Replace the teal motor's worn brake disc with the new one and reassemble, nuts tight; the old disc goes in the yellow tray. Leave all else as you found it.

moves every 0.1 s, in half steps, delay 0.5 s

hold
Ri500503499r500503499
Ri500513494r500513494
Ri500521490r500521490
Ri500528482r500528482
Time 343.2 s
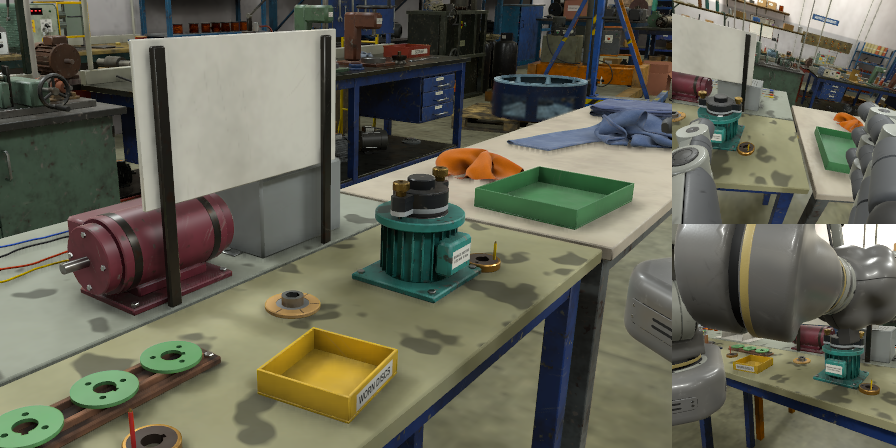C518 R645543527427507568566484573152t500408676i530590678m500590678r470590678e656455446

Ri500521485r500521485
Ri500512490r500512490
hold
Ri500508494r500508494
Rt500501500i500507494m500499500r500507494
R492500504494500501500t500509500m500491500
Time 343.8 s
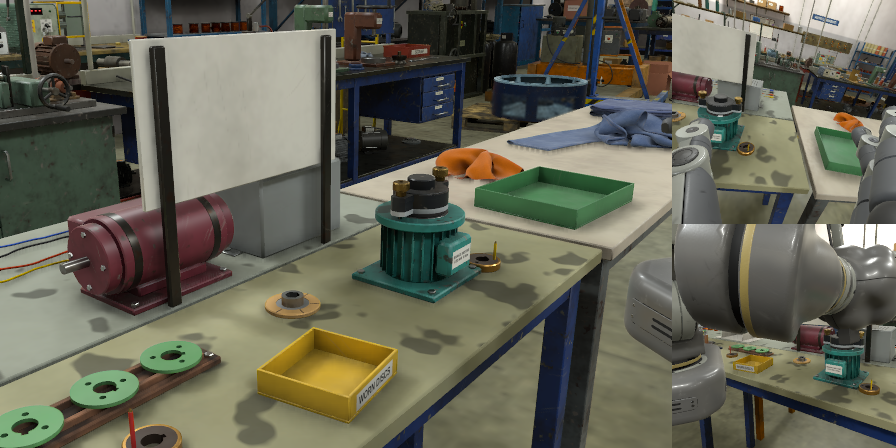C518 R645543527427507568566484573152t500407676i530615665m500590678r470615665e656455446

R479502512489500502500t500512500m500488500
R460504523476504505500t500511500m500489500
R442506531460506507500t500509499m500490499
R434506535448508509500t500508499m500489499
R436504535447512507500t500507500m500489500
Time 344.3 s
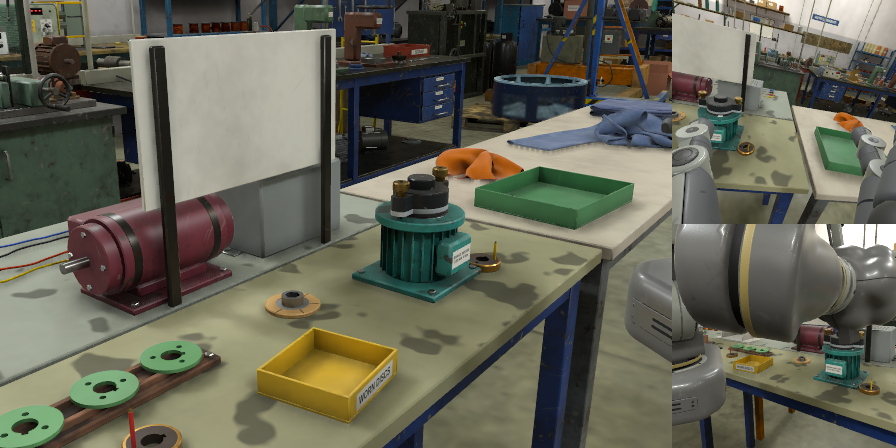C518 R644543527427508567566485574152t500409676i530624658m500588679r470624658e655455446

R442504534448516509500t500507500m500488500
R444504531450518507500t500507500m500488500
R446504529451518505500t500507500m500488500
R450502527454520505500t500508500m500488500
R452502527456522505500t500508500m500488500
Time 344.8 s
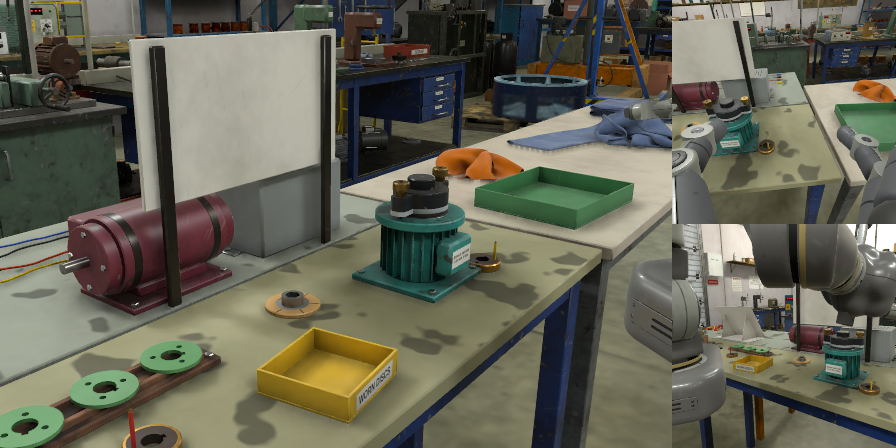C518 R629545536429527565570518569121t500425676i530624657m500569678r470624657e641451439

R454502525456522505500t500509500m500488500
R453504522458522503500t500509500m500488500
R454504521460524503500t500510500m500488500
R454504518463526502500t500510500m500488500
R455504516466526502500t500510500m500488500
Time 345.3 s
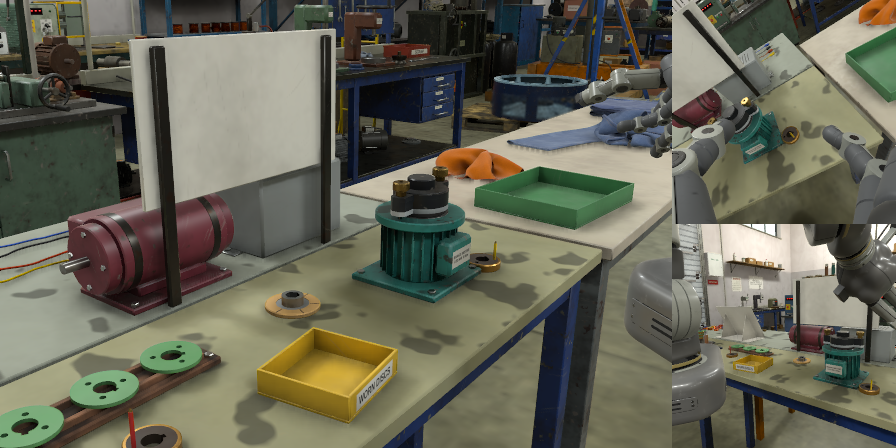C518 R615547544437551558577550540095t500434676i530624657m500552678r470624657e632450431

R458502516469526502500t500510500m500495500
R458502516469526502500t500511500m500495500
R459504514470526500500t500512500m500497500
R458504513471526498500t500512500
R457504510473526500500t500513499
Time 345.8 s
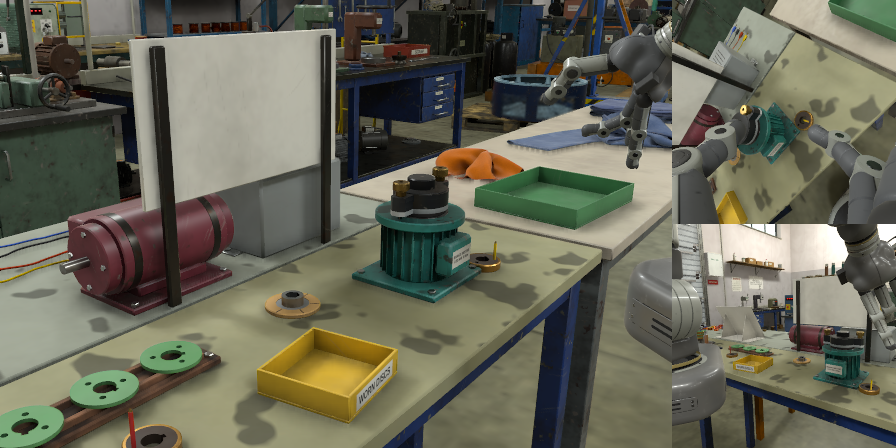C518 R602549549447569549580560501065t500447676i530624657m500534678r470624657e630450431

R459504511473526500500t500505499m500493499
R457504510474528498500t500504499m500499500
R457506510474530495500t500506499m500492498
R454506508474532495500t500516496i500497503m500480493r500497503
R452506511474534495500t500502500i500500499m500499500r500500499
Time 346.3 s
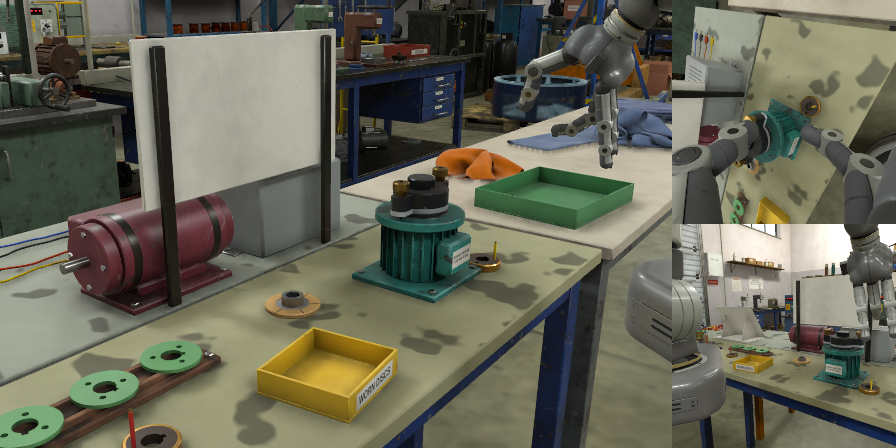C518 R591550553458582539576555465044t500462676i530624657m500529678r470624657e631451438

R447508510475536494500t500500501m500508502
R443512509474538491500t500495502i500502498r500502498
R448510509477536490500
R464508508486526492500
R476506505491516496500
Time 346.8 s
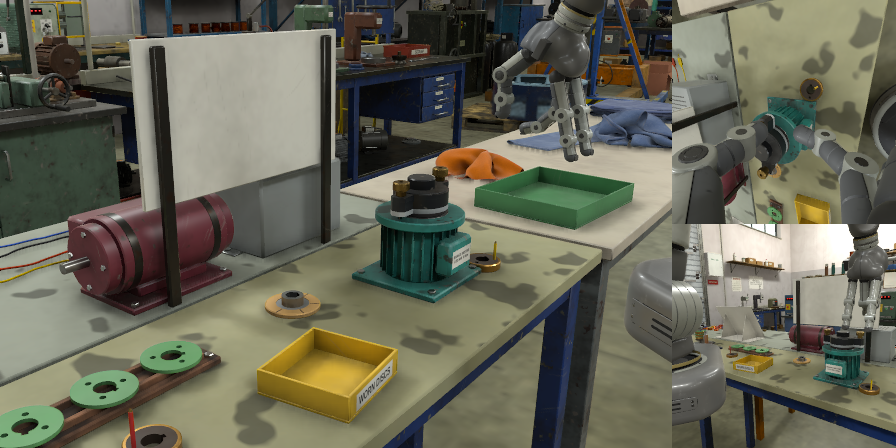C518 R579552556471592527562540433017t500474674i530623659m500514674r470623659e633453451

R479504502492514497500
R479506504494514495500
R478506503492514497500e470510517
R479506502491514496500e456510509
R476504502491514496500e446510505
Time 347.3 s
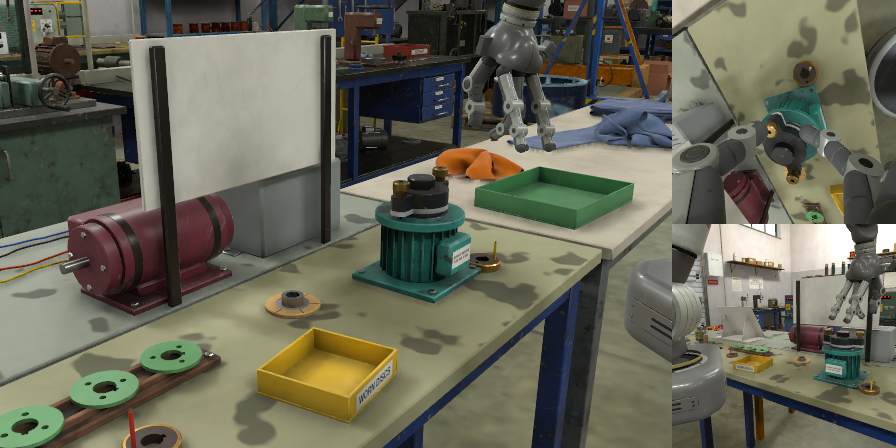C518 R567555558484597515542521412036t500469676i530625657m500528678r470625657e628458466

R475506504494514495500e439512501
R476508505495514494500e437512497
R475510504495514494500e436516499
R475510504494514495500e437520500
R475510504494514495500e439524501
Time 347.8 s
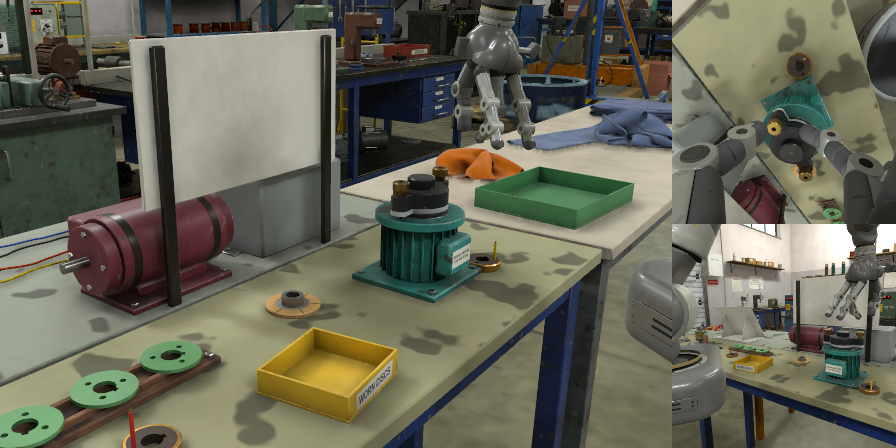C518 R561556558489599509531512406036t500469676i530625657m500528678r470625657e618461470

R475508504495514494500e442524504
R475512504495514494500e442528504
R476518502494514495500e442532504
R480518500494510495500e450528503
R489510502498506496500
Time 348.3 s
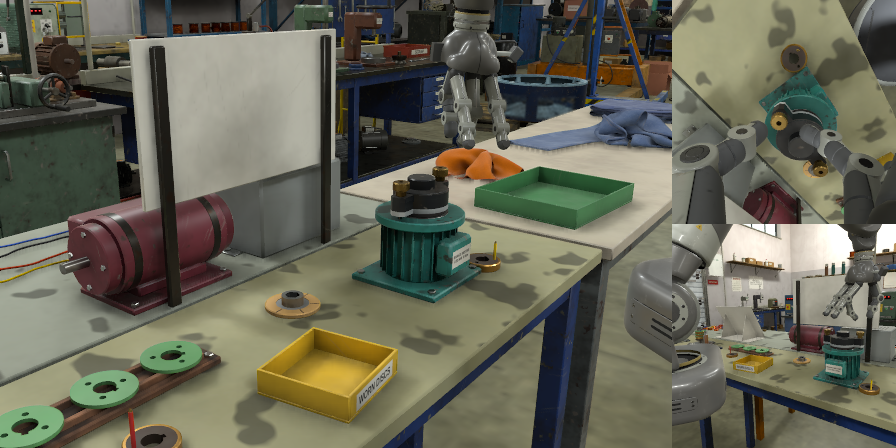C518 R554558559495600504518505402036t500469676i530625657m500528678r470625657e601466470

hold
hold
hold
R502514501
R503528502
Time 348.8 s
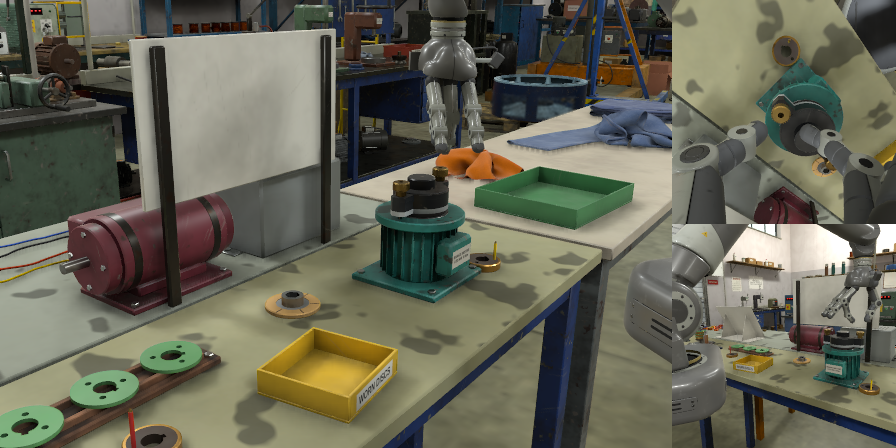C518 R548562560500600500507500400036t500469676i530625657m500528678r470625657e587473471

R504540505
R502542504e486512505
R502538501e484510501
R500530500e489508502
R500516500e494504501
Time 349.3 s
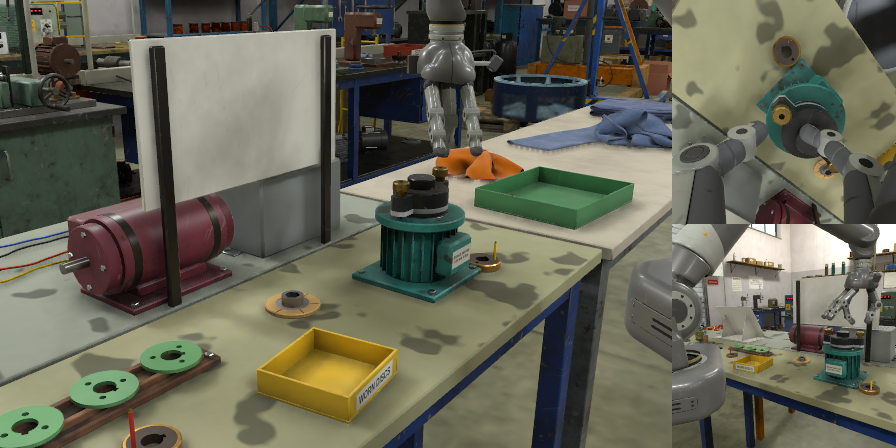C518 R549565560500600500507500400036t500469676i530625657m500528678r470625657e587474472

hold
hold
R500500500
hold
Rt500505500m500495500
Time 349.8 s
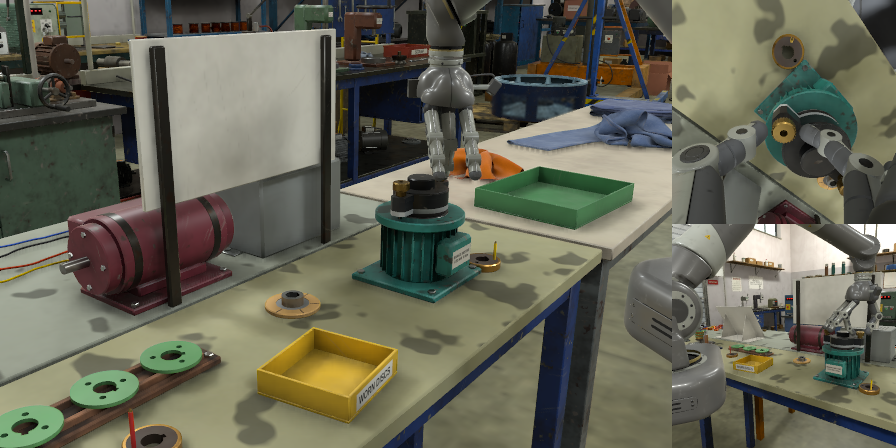C518 R549574561500600500507500400036t500469676i530625657m500528678r470625657e584476473

Re495502496
hold
R498500499t500505500m500495500
Rt500505500m500495500
Rt500501500m500499500
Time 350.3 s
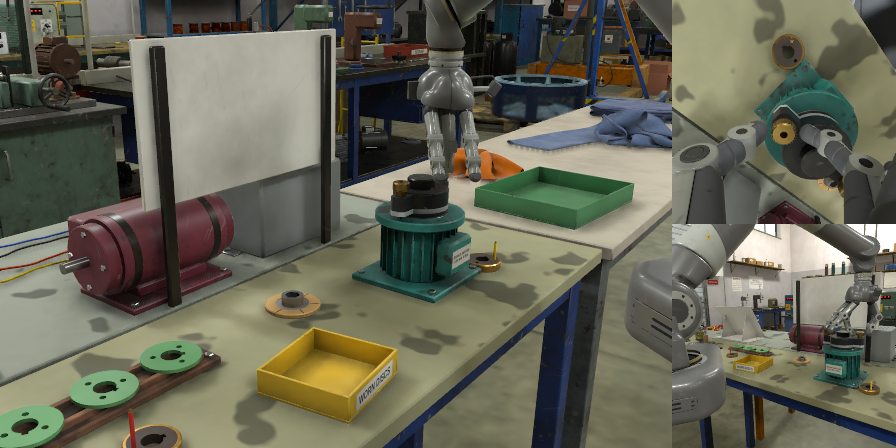C518 R549574561500600500507500400033t500471676i530625657m500527678r470625657e584476473

Rt500511496i500496503m500483493r500497503
Rt500521491i500493506m500467484r500493506
Rt500528487i500493506m500459478
Rt500528487i500492506m500459478r500492506
Rt500530486i500492506m500458476r500492506
Ri500492506m500457476r500492506
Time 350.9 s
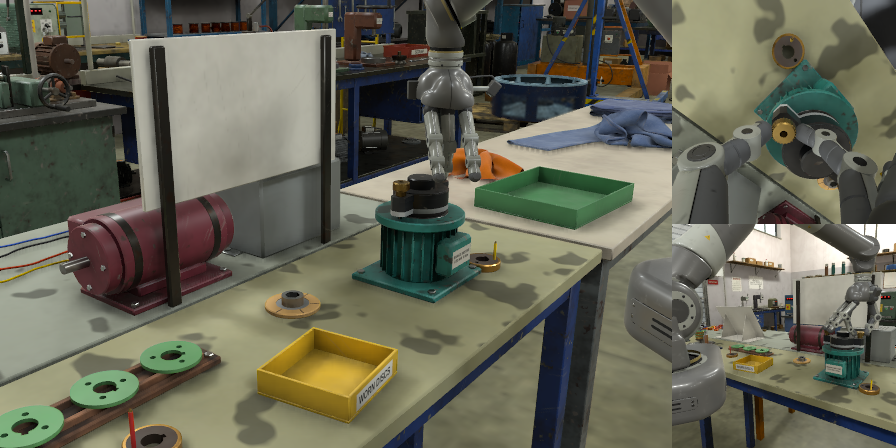C518 R549574561500600500507500400023t500475676i530623658m500521678r470624658e583477473

R500498500500482500500i500492505r500492505e495502496
R500498500500454500500i500492505r500492505
R500498500500434500500i500492505r500492505
R502498501500428500500i500492505r500492505
R502498501500428500500t500529487i500492505r500492505
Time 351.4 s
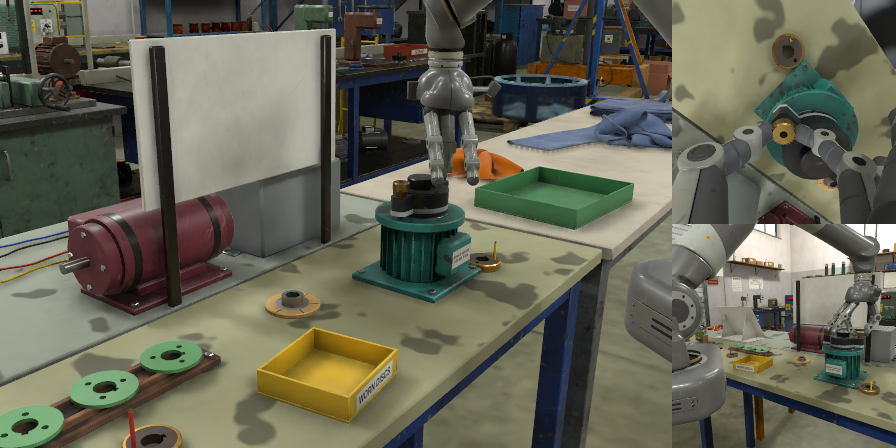C518 R549574561500600500509500400021t500477675i530612667m500521677r470612667e583477473

R500498500502428501500
R500498500500444503500
R500498500499474502500
R500498500500494500500t500528487m500458477r500500499
hold
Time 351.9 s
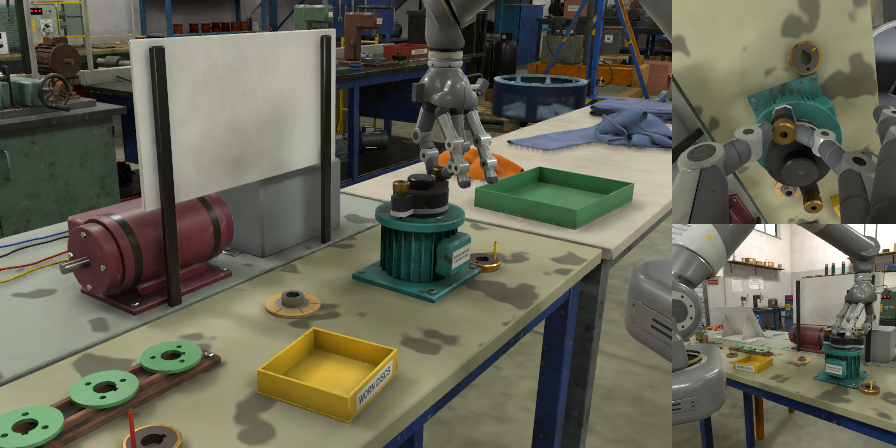C518 R549574561501600500561499421021t500477675i530601674m500521677r470601674e586476474

hold
Ri500500499r500497501
hold
R502496501
Ri500497501
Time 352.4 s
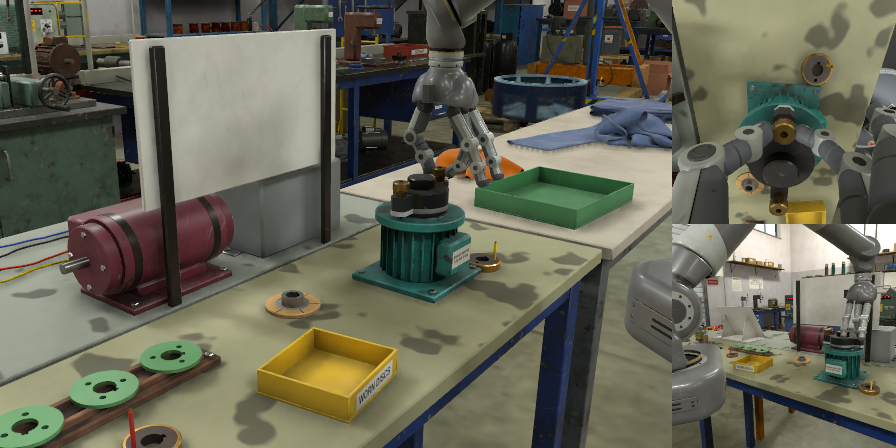C518 R549574561500600500579500439021t500477675i530598676m500521677r470598675e588475475

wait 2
R504496498t500515495i500501500m500477491
R505498496t500501500i500502499m500499500
R508498493t500499500m500501500
R510500487t500498499m500503500
R508500473t500499499m500504500
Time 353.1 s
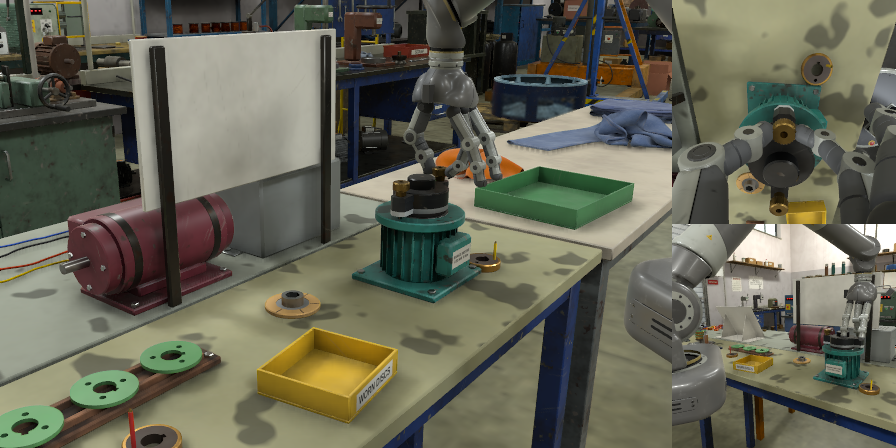C518 R549574561500600500579500439021t500477675i530595676m500521677r470595676e588475475

R505502461t500499499i500508496m500506500r500508496
R510502457t500502499i500516491m500505501r500517491
R518502466i500517490r500517491
R528500479i500516489m500503500r500516490
R536502492t500505498i500513491r500514489
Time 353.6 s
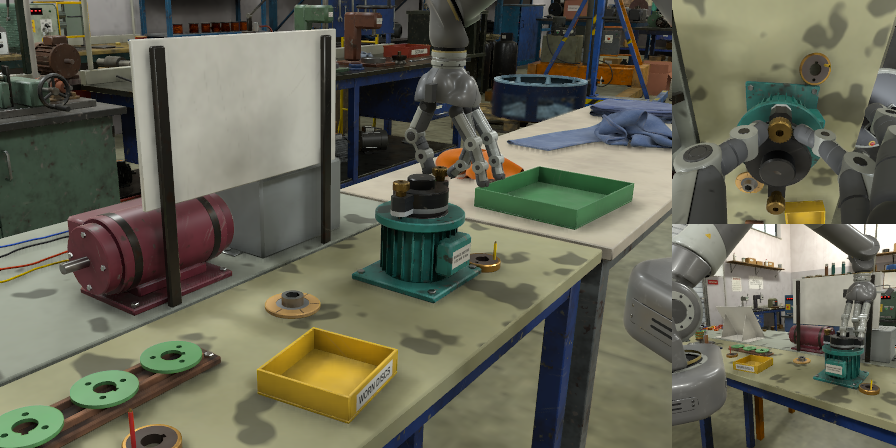C518 R550574557499600501579501439034t500467677i530597675m500524677r470595676e589473473

R538500509i500510492m500501500r500511491
R541500526i500507495r500508493
R533500540
R517504543t500494502i500505496
R499506537t500493503i500504496r500501499
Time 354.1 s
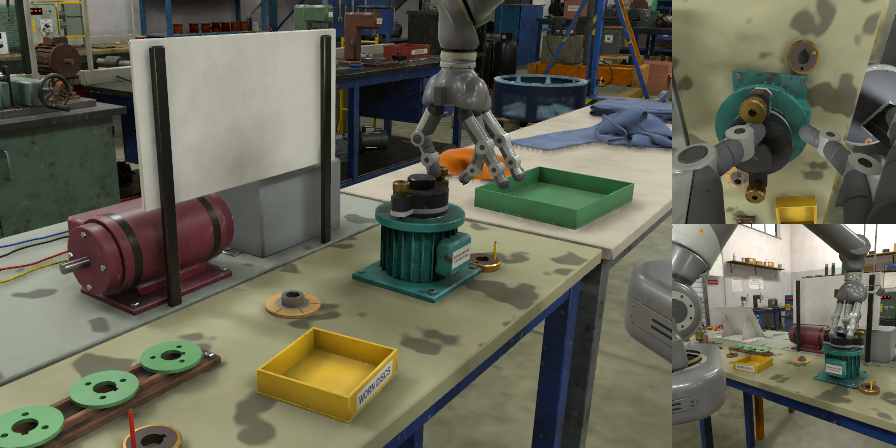C518 R554574550499600500580501440038t500467676i530617663m500528678r470616664e593468467

R488502533t500491503i500502498
R476502519t500491503
R464502505t500492502
R461500488
R464502475t500496501
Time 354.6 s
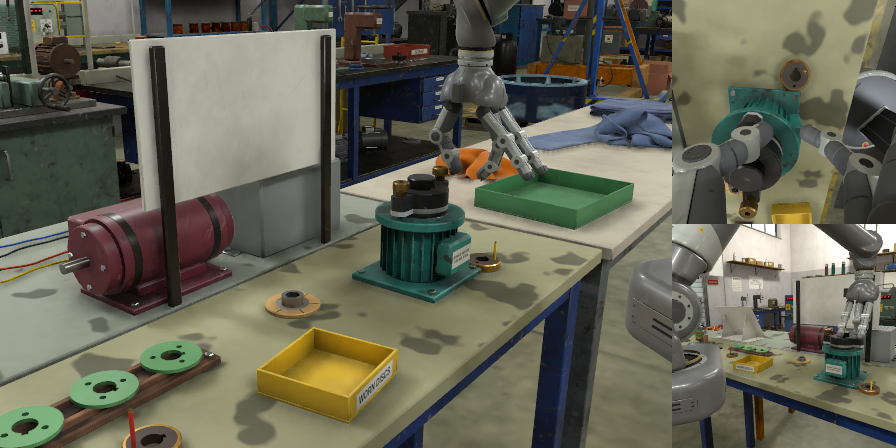C518 R561574559500600500579500439031t500474674i530624658m500529678r470624657e594470472

R472502464
R485502461t500503500
R499502462t500505499
R512500467t500506499
R524498478t500507499
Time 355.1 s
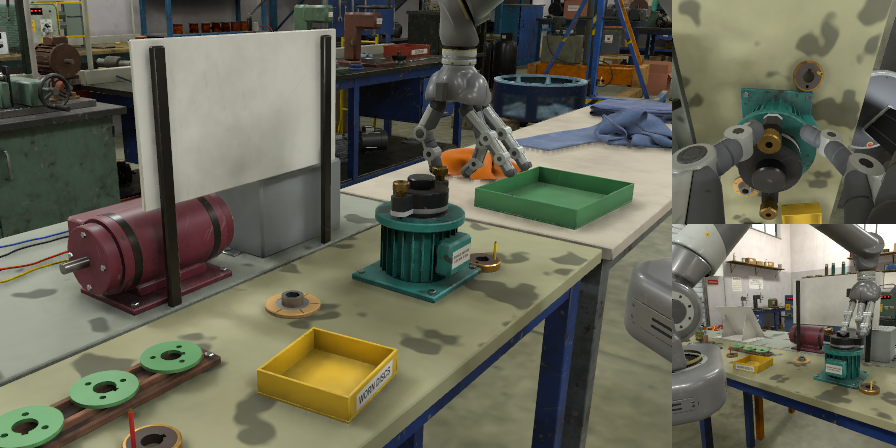C518 R553573560500600500579500438043t500463677i530625657m500529678r470624657e590473474

R533500492t500508498
R538500509t500508498
R541500526t500507498
R539500542
R525500549t500497501
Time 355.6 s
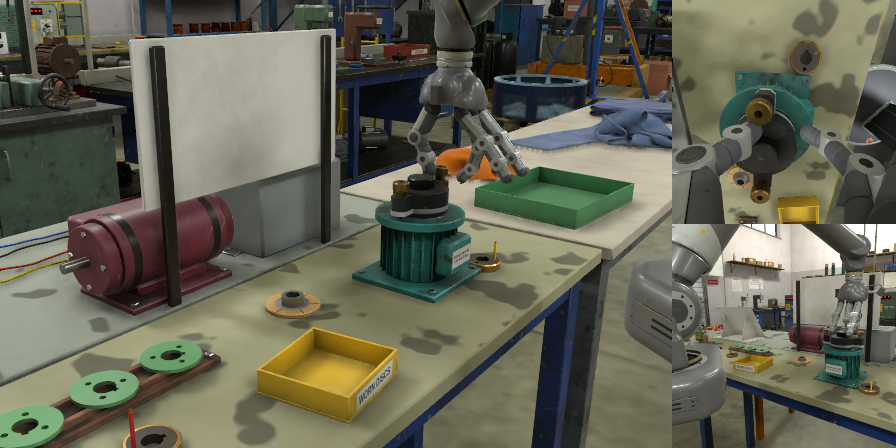C518 R553574551500600500579501439042t500464677i530624657m500529678r470624657e592469467

R501504541t500494502
R486502532t500493502
R476500519t500492502
R465500506t500492502
R459500494t500493502
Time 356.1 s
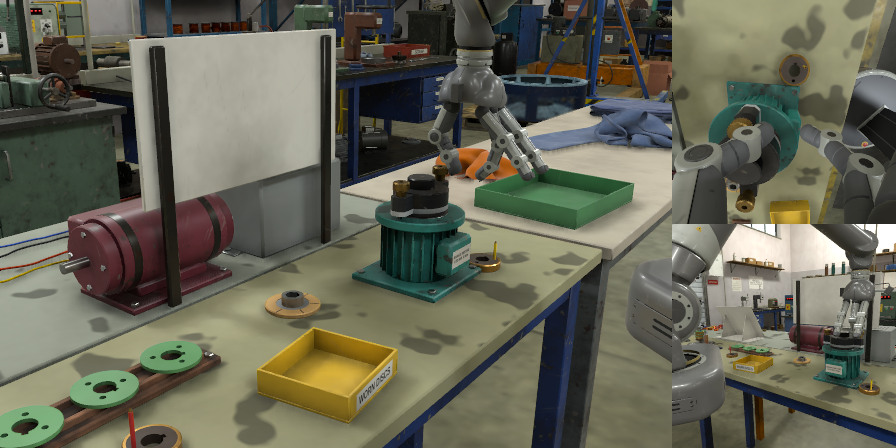C518 R561573558500600500579500439030t500476674i530624657m500529678r470624657e594469470

R458500486t500494501
R466500489
R480500500t500499500
R491500506t500503500
Rt500504499
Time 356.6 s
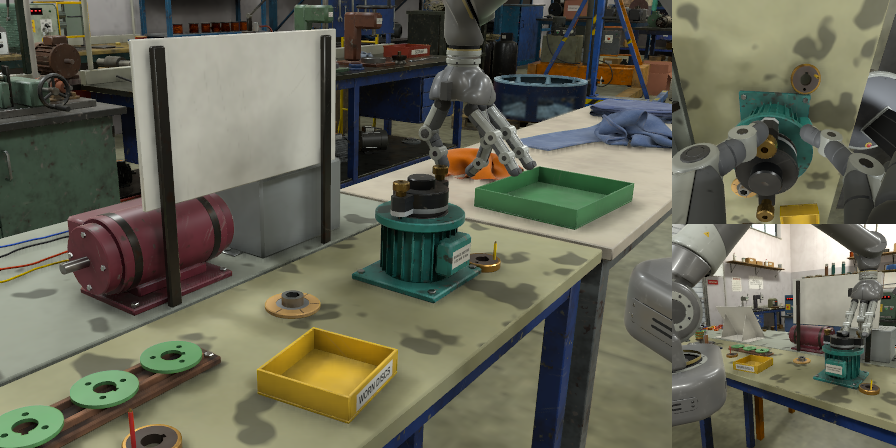C518 R554573561500600500579500438039t500466676i530624657m500529678r470624657e590473474

hold
hold
hold
Rt500501500
hold
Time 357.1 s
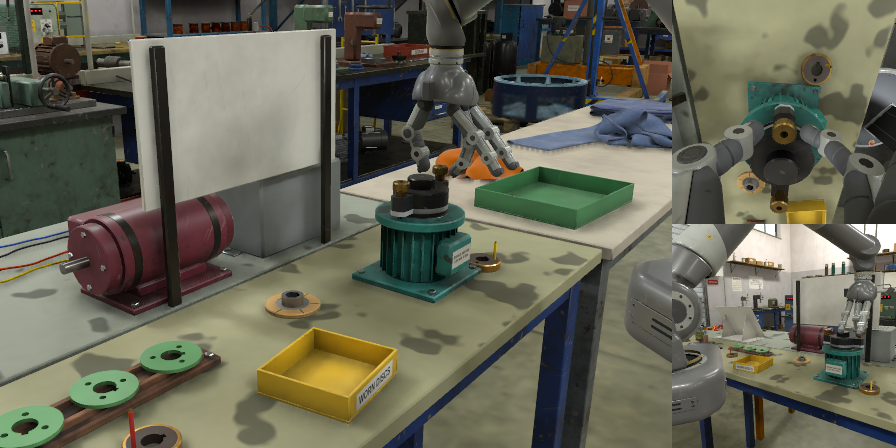C518 R549573561500600500579500439039t500466676i530624657m500529678r470624657e588475475

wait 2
R506502495
R511502486
R508500473
R502500464
R507500460
R517500468t500505499
R527500480t500506499
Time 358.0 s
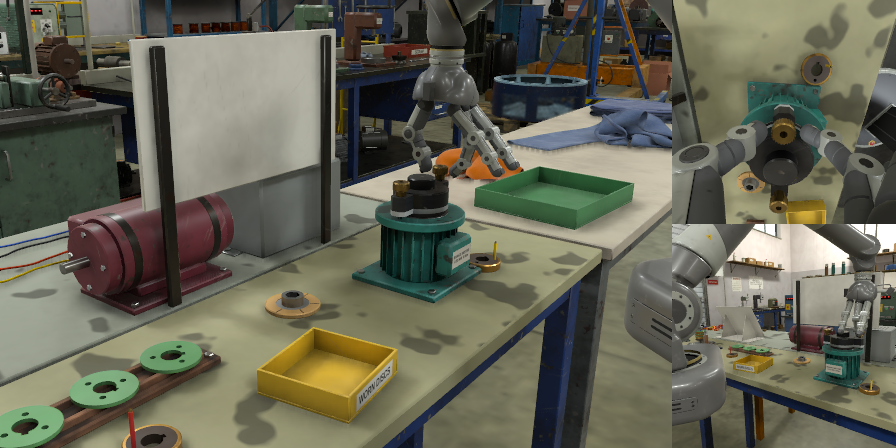C518 R550574560500600500579500439037t500469676i530624657m500529678r470624657e588474474

R536500492t500507499
R544500505
R548500519t500505499
R542500537t500501500
R527502543t500498500
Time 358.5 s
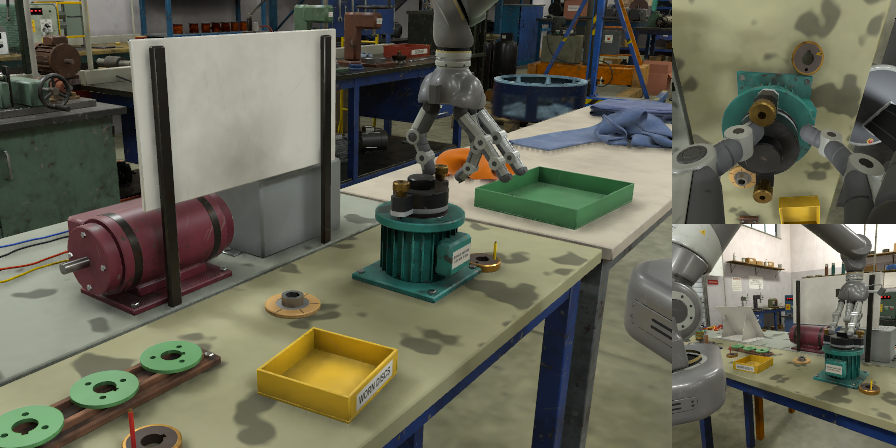C518 R552573551499600500579501439040t500466676i530624657m500529678r470624657e591469467

R502502544t500497501
R480500540t500496501
R463500529
R455500516
R461500495
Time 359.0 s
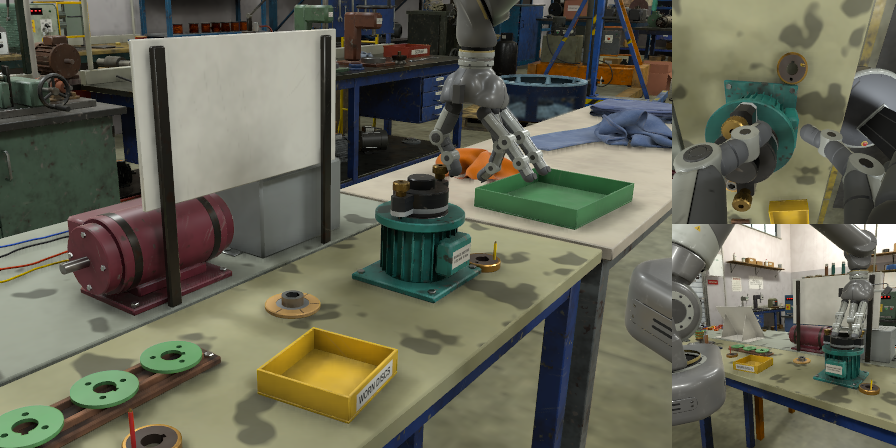C518 R562573555500600500579500439032t500473675i530624657m500529678r470624657e594468470

R470500480
R476496485
R480498497
hold
R498500503
